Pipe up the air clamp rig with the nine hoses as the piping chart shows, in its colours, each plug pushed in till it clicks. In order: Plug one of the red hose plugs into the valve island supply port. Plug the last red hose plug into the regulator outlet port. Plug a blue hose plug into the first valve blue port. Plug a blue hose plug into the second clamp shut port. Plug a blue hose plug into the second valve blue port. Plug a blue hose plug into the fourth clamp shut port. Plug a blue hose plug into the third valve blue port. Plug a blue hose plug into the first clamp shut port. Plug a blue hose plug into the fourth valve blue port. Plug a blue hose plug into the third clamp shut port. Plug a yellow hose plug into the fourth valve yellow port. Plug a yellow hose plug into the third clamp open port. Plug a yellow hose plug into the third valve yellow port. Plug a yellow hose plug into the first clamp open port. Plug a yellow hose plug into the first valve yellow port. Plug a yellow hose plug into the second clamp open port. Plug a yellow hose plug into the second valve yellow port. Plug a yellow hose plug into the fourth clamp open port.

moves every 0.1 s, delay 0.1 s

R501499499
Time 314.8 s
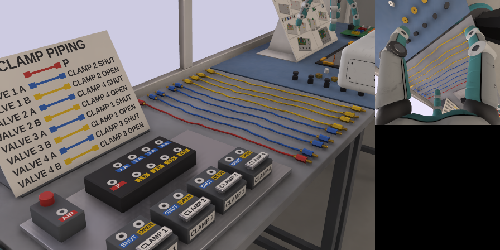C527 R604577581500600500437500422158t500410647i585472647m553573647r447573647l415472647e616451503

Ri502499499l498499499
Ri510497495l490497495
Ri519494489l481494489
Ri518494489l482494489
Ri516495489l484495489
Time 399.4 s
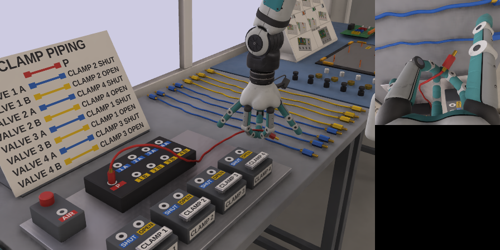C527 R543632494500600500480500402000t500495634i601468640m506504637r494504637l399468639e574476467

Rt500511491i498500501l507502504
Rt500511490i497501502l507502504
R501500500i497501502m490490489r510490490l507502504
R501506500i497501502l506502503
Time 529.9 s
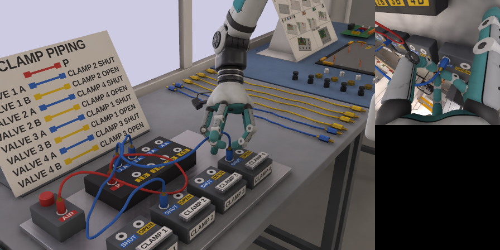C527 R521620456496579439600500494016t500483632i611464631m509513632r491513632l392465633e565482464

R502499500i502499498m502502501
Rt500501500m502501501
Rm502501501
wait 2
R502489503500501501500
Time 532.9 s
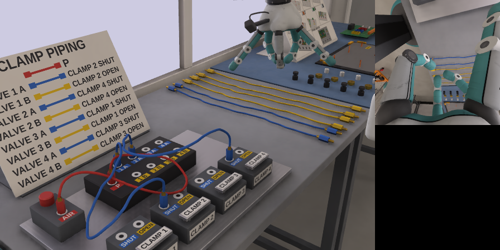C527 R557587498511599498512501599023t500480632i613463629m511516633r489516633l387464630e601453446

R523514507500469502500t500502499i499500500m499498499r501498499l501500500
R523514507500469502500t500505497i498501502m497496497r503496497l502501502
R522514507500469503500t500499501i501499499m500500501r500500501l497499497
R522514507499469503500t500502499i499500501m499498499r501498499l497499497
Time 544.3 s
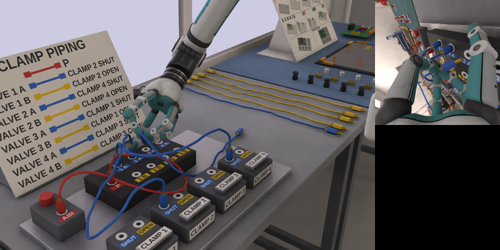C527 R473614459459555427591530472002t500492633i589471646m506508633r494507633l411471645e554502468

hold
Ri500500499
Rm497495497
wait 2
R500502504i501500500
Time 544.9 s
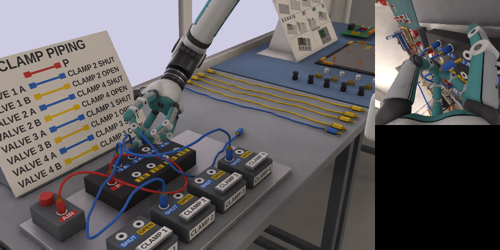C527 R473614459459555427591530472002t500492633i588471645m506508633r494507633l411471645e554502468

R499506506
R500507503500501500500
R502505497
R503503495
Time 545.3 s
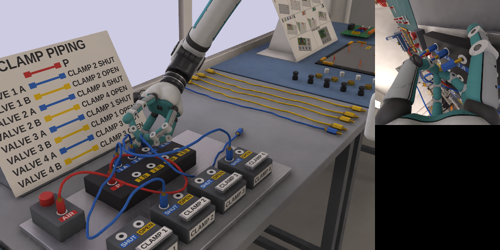C527 R473617460459555427591530471002t500492633i589471645m506508633r494507633l411471645e553505469

R503503495
R502502497
R501501500
R501501503
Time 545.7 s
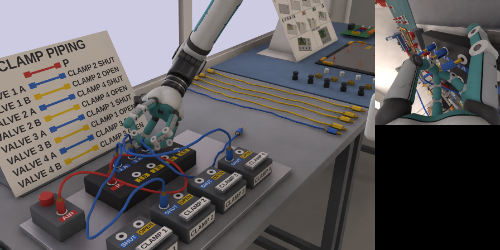C527 R473619459459555428591531471002t500492633i589471645m506508633r494507633l411471645e553505469

R502501504
R502499505
R501497507t500507495m496495496r504495496
R501496508t500508494m495494495r505494495
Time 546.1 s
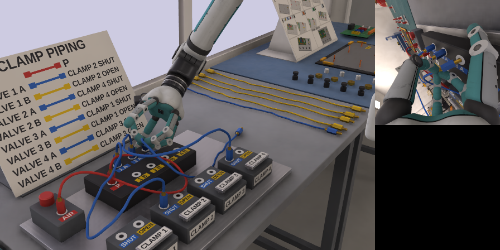C527 R473618460459555427591530471002t500492633i589471645m506508633r494507633l411471645e553506470

R501497509t500509493m495493494r505493494
R501498509501500500500t500510492r506493493
R501499508502500500500t500511491m494491493r507492492
R501500508504499500500t500511490m494491492
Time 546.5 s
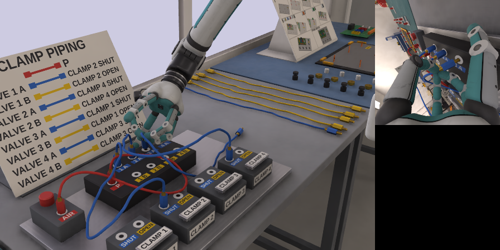C527 R473617464459556428591531472002t500492633i589471645m505508632r494507633l411471645e554505470

R501500509505499500500
R501500509505498499500r507492492
R501500508505498499500
R501501504t500510492m495492493r506493493
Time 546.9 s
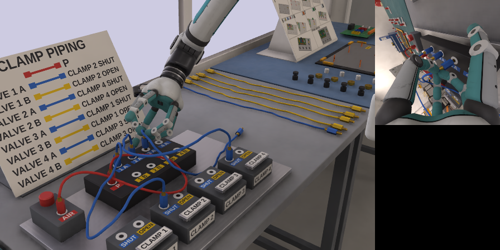C527 R473617467461561431592532477001t500492633i589471645m505508632r494507632l411471645e554504470

R502501501t500507494i502499499m496494495r505495495l497499499
Rt500504497i506498497m498496498r503497498l494498497
Ri509497495l491497495
Ri510497494l490497494
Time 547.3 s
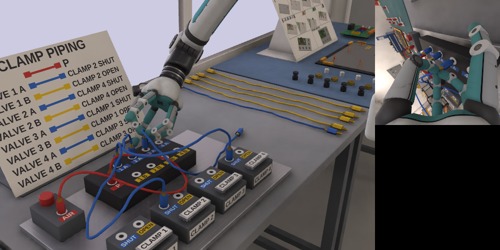C527 R473617467461562431592532477002t500492633i594469643m504508633r493506633l406469643e554504470

Ri509497495l491497494
R501501501i507498496r504498497
R501503500l496499497
R501505500
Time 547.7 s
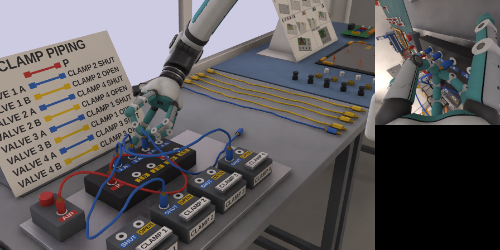C527 R473618467461562431592532477002t500492633i603466637m504508633r493506633l398467637e554504470

R501506501i501500499
R501508501
R501509500
R501509500
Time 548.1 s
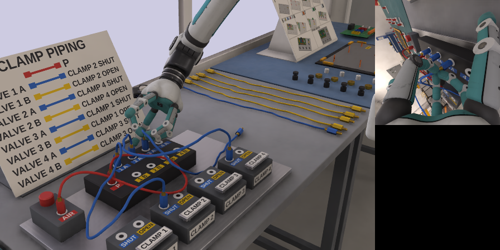C527 R473619467461562431592532477002t500492633i604466637m503508632r492506632l396466637e554506471

R501507500
hold
Rm500497499
hold
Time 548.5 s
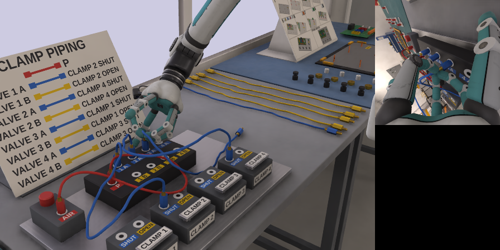C527 R473619467461562431592532477002t500491633i604466636m503507632r492506632l396466637e554506471

hold
R501502499
R501498499l499500499
R501497500t500501498i503499498m502499499r503500499l497499498
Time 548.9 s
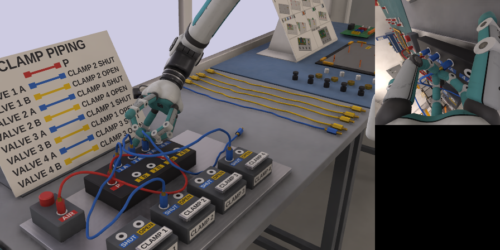C527 R473619467461562432592532477002t500491633i604466636m503508632r492506632l396466636e554505470

Rt500496499i506498495m504503500r500504500l494498495
R501498500500500500500t500492499i508497493m506505500r498507500l493497494
Rt500492500m506505500r498507500l494498494
Rt500493501m506504501
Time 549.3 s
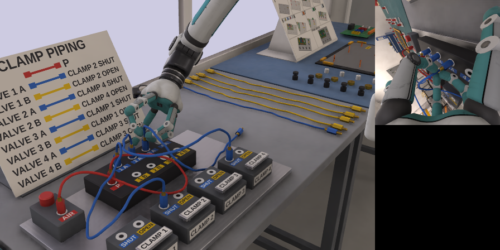C527 R473619467462562431592532477014t500485632i611464631m507512632r491512632l390464631e554505470

Rt500498500m505503501
Rl499500500
Rt500501500m504501501l501500501
Rl500500501
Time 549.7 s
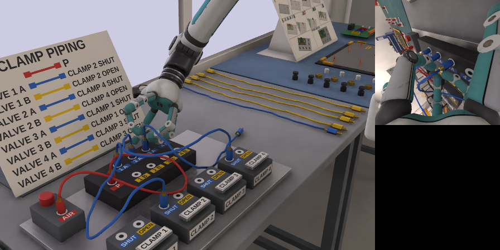C527 R473619467462562432592531477019t500483632i612463629m510515632r490514633l387463629e554505470

hold
Rm503500502l499500499
hold
Rm503499502
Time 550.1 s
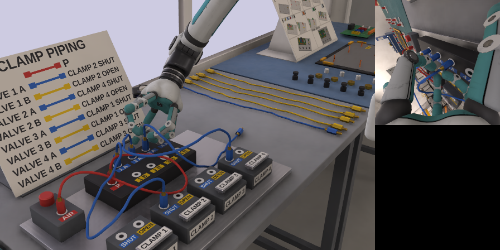C527 R473619467462562432592531477019t500483633i612463629m510515632r490514633l389464631e554505470

Rl497499497
R501499500501499500500l496499496
R501494501503497497500m504499502l496499496
R501489501506494495500l496499496
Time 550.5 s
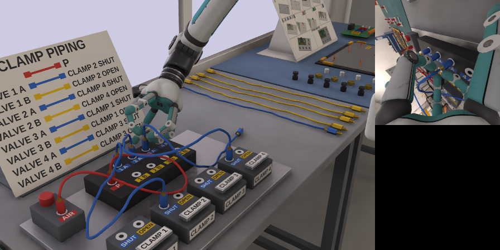C527 R473618467464564432593530479019t500483633i612463629m511514633r490514633l390464632e554504470

R501487501507491492500m502499501
R501489500506490490500m498500499
R501491500506489489500m497500499
R501493501505489487500
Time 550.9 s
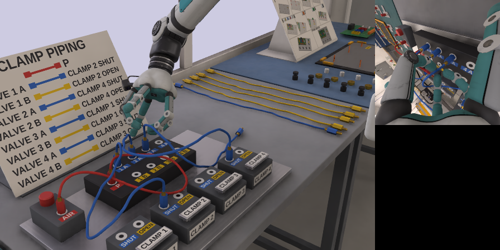C527 R473614468484574435598518496019t500483633i612463629m512514633r490514633l389464631e552504466

R501494500505489486500
R501492500505489487500
R501484499507492493500
R502475498509495499500t500498500m500501500r499501500
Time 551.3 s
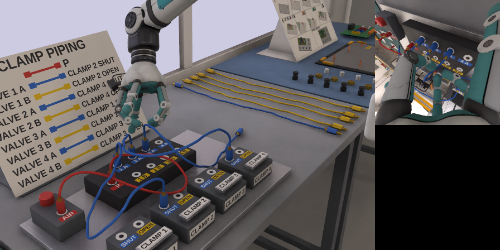C527 R474610468506581442599500511019t500483633i612463629m511514633r490514633l389464631e548508463

R503461495513496501500t500495500m503504500r497504500
R503452493518495502500t500492500m505507500r495507500
R502447492523494504500t500491500m506508500r495508500
R504446493525495505500r496506500
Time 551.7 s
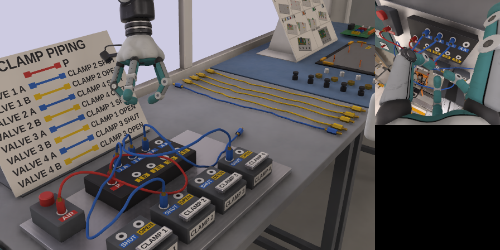C527 R474591466506594465598500519033t500475633i612463629m514519633r486519633l389464631e555486452

R512449499524497504500
R522456508521500503500
R533473519514504502500
R542490527507507501500t500503500m498498499r501498500l499499498
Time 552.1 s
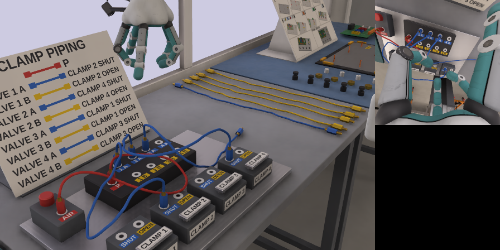C527 R483573470501600495598500518040t500472633i613463629m517523633r484523633l389464631e570467442

R545500532503508500500t500507500m496495499r503496500
R545503532501508500500t500510500m494493500r505493500
R545507530500509500500t500504500m497496500r503496500
R544511529501509499500t500504500m497496500r503496500
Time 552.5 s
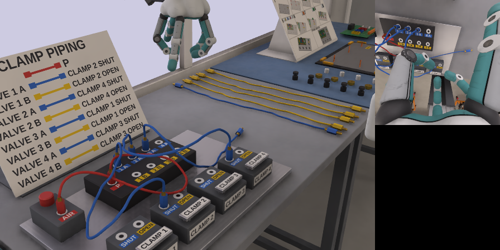C527 R502575484499600498600501505026t500480633i612463629m512517633r487517633l391465633e581461445

R542519528501509499500t500500499m500499499r500499499
R538526527501510500500t500503498i498501502m498497498r502498498l497499497
R534533524501509500500t500501500i501500500m499499500r501499500l496499496
R531538522501509500500t500501500m499499500r501499500
